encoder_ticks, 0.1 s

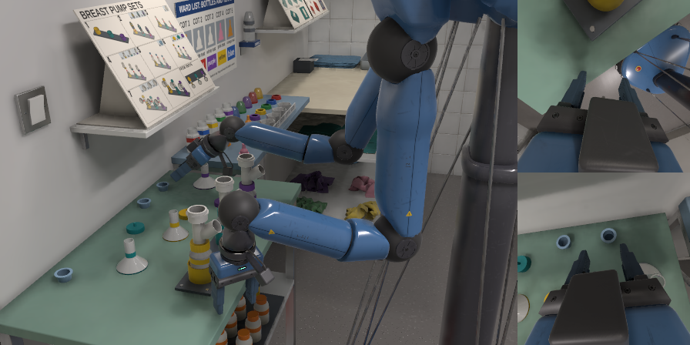R joints -4 17 86 0 -53 1, 710 -171 891, 76 5 -64, 6 -100 -1, 58. L joints 27 -9 122 10 -110 -69, 363 317 841, 12 -13 -98, -72 -70 0, 62. Torso joints 671. Base. Camera 44 1126 1485, 28 -88 -39, -95 -30 -2
2000,2243,3023,2044,1447,2060,58,2355,1945,3437,2165,801,1262,62,671,0,0,2048

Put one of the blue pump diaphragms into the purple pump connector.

2000,2324,2916,2007,1454,2101,58,2355,1944,3438,2165,802,1262,62,671,0,0,2048
